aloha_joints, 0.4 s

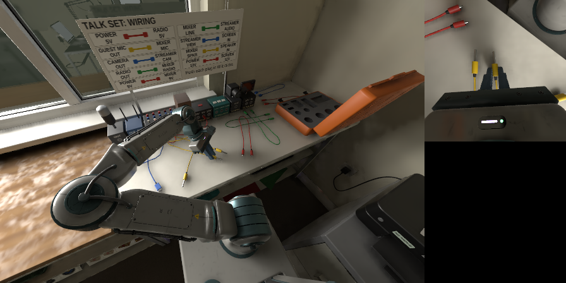R joints 102 -67 82 126 37 79 86, 356 8 20, -32 -39 -87, -77 64 0, 12. Torso joints 320. Base. Camera -2 126 548, 62 -21 -75, -32 -95 0
[1.784, -1.176, 1.427, 2.204, 0.644, 1.385, 1.499, 0.11, 0.320, 0.000, 0.000, 0.000]

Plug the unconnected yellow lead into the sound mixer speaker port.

[1.723, -1.084, 1.292, 2.107, 0.500, 1.458, 1.441, 0.00, 0.319, 0.000, 0.000, 0.000]
